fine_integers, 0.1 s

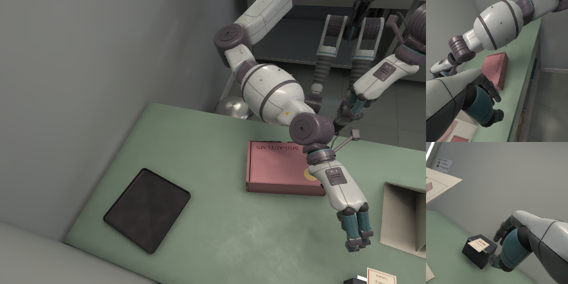R 996 1 1029, 48 36 -80, 76 28 58, 35, tips 21 30 153, 30 85 155, 6 86 154. L 620 4 1046, -11 10 -99, -74 65 15, 20, tips 21 -38 153, 30 -78 155, 6 -78 154. Base. Camera 1213 -169 1654, -49 -30 -82, -34 93 -14
99646,121,102928,15322,23333,8737,3498,2141,3001,15346,2986,8524,15496,578,8554,15420,62004,359,104595,12663,-27969,-2062,2018,2144,-3771,15316,2965,-7843,15500,562,-7814,15427,0,0,0

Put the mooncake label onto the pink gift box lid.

100673,4705,101856,15342,22482,9386,3503,2127,2978,15349,2986,8541,15516,579,8594,15440,62087,183,104548,12624,-27900,-2213,2026,2088,-3770,15334,2969,-7860,15505,556,-7842,15445,14,-13,-3
